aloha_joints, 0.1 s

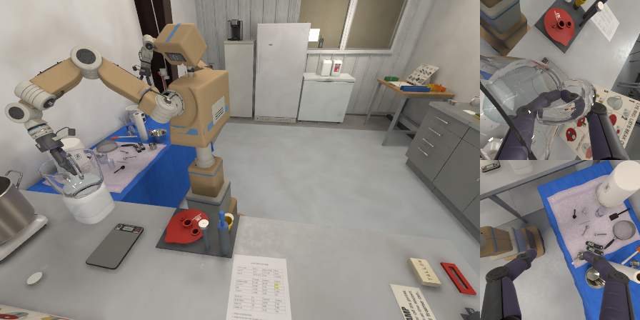R joints 122 23 -101 63 -84 37 154, 493 -186 448, 12 37 -92, 95 -32 0, 75, tips 0 -46 146, 0 45 147. L joints 133 8 121 90 26 65 106, 249 578 366, -45 8 -89, -65 65 39, 0, tips 0 7 146, 0 -8 146. Torso joints 666. Base. Camera -505 991 807, 22 -80 -56, -97 -26 -1
[2.317, 0.147, 2.120, 1.579, 0.460, 1.131, 1.852, 0.00, 0.000, 0.007, 0.146, 0.000, -0.008, 0.146, 2.130, 0.408, -1.760, 1.101, -1.464, 0.640, 2.687, 0.59, 0.000, -0.046, 0.146, 0.000, 0.045, 0.147, 0.666, 0.000, 0.000, 0.000]

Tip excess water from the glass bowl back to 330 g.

[2.347, 0.165, 2.111, 1.595, 0.473, 1.113, 1.836, 0.00, 0.000, -0.015, 0.133, 0.000, 0.023, 0.125, 2.130, 0.409, -1.759, 1.104, -1.463, 0.638, 2.688, 0.59, 0.000, -0.046, 0.146, 0.000, 0.045, 0.147, 0.667, 0.000, 0.000, 0.000]
